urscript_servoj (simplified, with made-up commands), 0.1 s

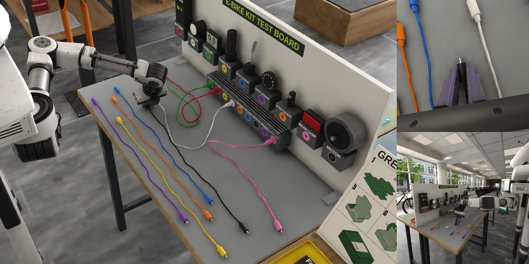R joints -73 98 100 114 -70 -96 -128, 675 249 15, 2 50 -87, 100 -4 0, 12. Torso joints 602. Base. Camera 141 -952 1036, 40 63 -67, 84 -54 0
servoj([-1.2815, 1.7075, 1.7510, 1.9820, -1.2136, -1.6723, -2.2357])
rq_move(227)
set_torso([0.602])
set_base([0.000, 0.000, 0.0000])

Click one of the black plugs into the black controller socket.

servoj([-1.2865, 1.7142, 1.7427, 1.9963, -1.2142, -1.6690, -2.2185])
rq_move(255)
set_base([0.000, 0.000, 0.0001])
